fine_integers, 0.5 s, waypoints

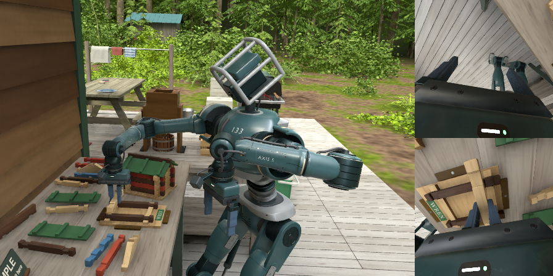R 507 -183 82, -1 1 -100, 86 -51 -2, 18. L 362 357 238, 0 0 -100, 0 -100 0, 110. Base. Camera 810 1085 722, -46 -84 -29, -88 47 4
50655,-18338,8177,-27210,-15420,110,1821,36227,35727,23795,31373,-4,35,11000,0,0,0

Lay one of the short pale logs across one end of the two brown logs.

51377,-21288,6381,-27163,-15561,228,22,36228,35738,23789,31379,-5,32,11000,-6,5,0
